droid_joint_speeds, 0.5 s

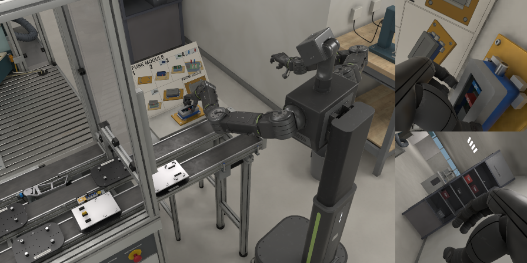R joints 60 75 -73 135 1 -71 73, 524 -297 189, 57 -28 -78, 81 3 58, 26, tips 13 20 104, 20 58 105, 5 59 105, -8 34 55, -18 33 50. L joints 69 19 -74 57 29 -64 29, 712 174 45, 7 42 -91, -98 18 0, 31, tips 13 -11 104, 12 -73 105, 6 -37 52, -8 -36 47, -19 -35 43. Torso joints 859. Base. Camera -646 1231 1420, 58 -47 -67, -67 -74 -6

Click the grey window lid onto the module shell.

[0.00, 0.00, 0.00, 0.00, 0.00, 0.00, 0.00, 0.67, 0.000, 0.000, 0.000, 0.000, 0.000, 0.000, 0.000, 0.000, 0.000, 0.000, 0.000, 0.000, 0.000, 0.000, 0.000, -0.01, 0.00, 0.00, 0.00, -0.01, 0.01, 0.01, 0.80, 0.000, 0.000, 0.000, 0.000, 0.000, 0.000, 0.000, 0.000, 0.000, 0.000, 0.000, 0.000, 0.000, 0.000, 0.000, 0.000, 0.000, 0.000, 0.000]
